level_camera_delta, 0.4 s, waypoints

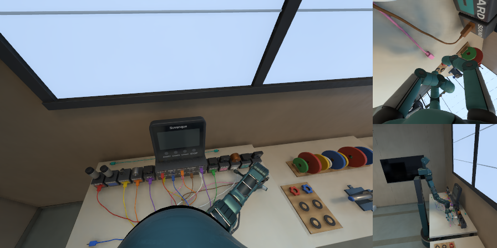R 421 777 272, 62 76 18, 73 -65 22, 37, tips 0 29 107, 22 13 152, -22 13 152. Base. Head -8 45. Camera 849, 0 71 70, 100 0 0

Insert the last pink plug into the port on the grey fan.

R527510500500527499500t500500499i500500500m500500500 B500500500
